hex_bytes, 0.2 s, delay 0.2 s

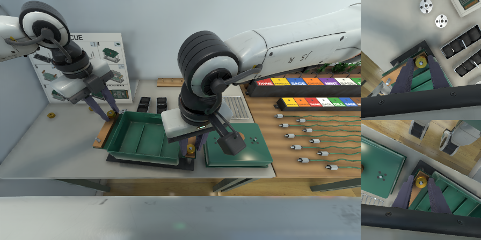R 31 351 146, 0 100 0, -95 0 -30, 34. L -244 352 276, 0 100 0, 51 0 86, 34. Base. Head 0 55. Camera 1291, 0 82 57, 100 0 0

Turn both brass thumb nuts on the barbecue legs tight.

8027FD8047FD7FF7B5D5E7FD7FF8077FC7FF7A8D61800800800800800
